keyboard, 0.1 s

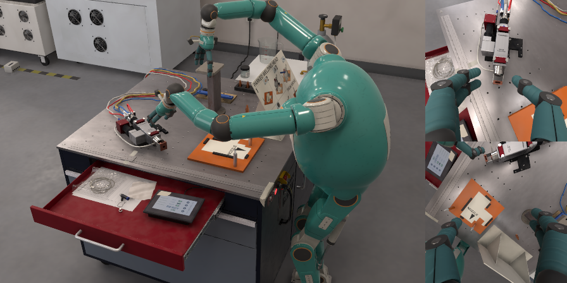R -62 847 1926, -13 99 -4, -35 0 94, 121, tips 0 -70 145, 12 68 147, -12 68 147. L -256 1024 1797, -37 79 48, 78 -1 63, 54, tips 0 37 145, 12 -34 146, -12 -34 146. Base. Camera 2002, -2 54 84, 100 3 0

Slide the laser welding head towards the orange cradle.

R> a7 f3 w14 e9 L> a1 f14 w7 e1 j1 z2
